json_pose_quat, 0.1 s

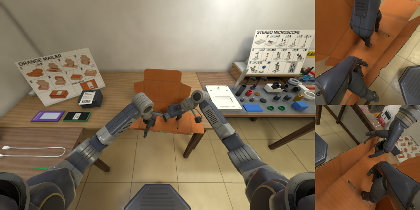R 507 -90 777, 15 3 -99, -10 99 1, 33, tips 10 14 123, 13 82 125, 6 43 72, -10 41 64, -22 39 58. L 433 45 797, -34 18 -92, -86 33 39, 64, tips 15 9 124, 20 -97 127, 6 -43 74, -10 -40 66, -21 -39 59. Base. Head 0 48. Camera 109 0 1361, 67 0 -74, 0 -100 0
{"right": {"position": [0.507, -0.090, 0.777], "rotation": [0.078, -0.050, 0.996, 0.009], "gripper": 0.033, "thumb": [0.010, 0.014, 0.123], "index": [0.013, 0.082, 0.125], "middle": [0.006, 0.043, 0.072], "ring": [-0.010, 0.041, 0.064], "little": [-0.022, 0.039, 0.058]}, "left": {"position": [0.433, 0.045, 0.797], "rotation": [0.093, 0.552, -0.810, -0.176], "gripper": 0.064, "thumb": [0.015, 0.009, 0.124], "index": [0.020, -0.097, 0.127], "middle": [0.006, -0.043, 0.074], "ring": [-0.010, -0.040, 0.066], "little": [-0.021, -0.039, 0.059]}, "base": [0.000, 0.000, 0.000], "head": [-0.001, 0.838]}

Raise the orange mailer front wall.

{"right": {"position": [0.508, -0.091, 0.764], "rotation": [0.071, -0.037, 0.997, 0.002], "thumb": [0.015, 0.015, 0.124], "index": [0.015, 0.081, 0.125]}, "left": {"position": [0.436, 0.047, 0.796], "rotation": [0.078, 0.525, -0.829, -0.178], "gripper": 0.061, "thumb": [0.015, 0.008, 0.124], "index": [0.021, -0.091, 0.128], "middle": [0.006, -0.043, 0.075]}, "head": [0.001, 0.839]}
